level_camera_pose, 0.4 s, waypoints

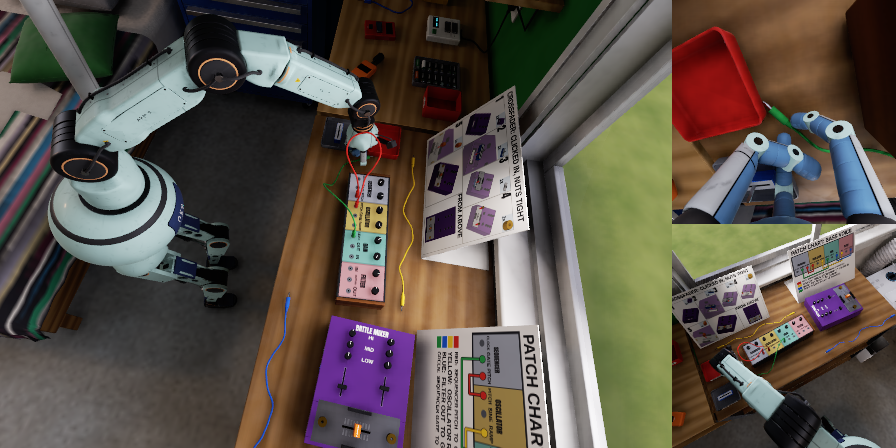R 137 855 640, 13 99 8, -84 15 -52, 26, tips 0 28 102, 15 9 146, -15 9 147. Base. Camera 1759, 6 90 42, 100 -6 0
R534714410513599508416515448026t500500500i500500500m500500500 B500500500

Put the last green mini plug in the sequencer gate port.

R535716411514599508416516448026
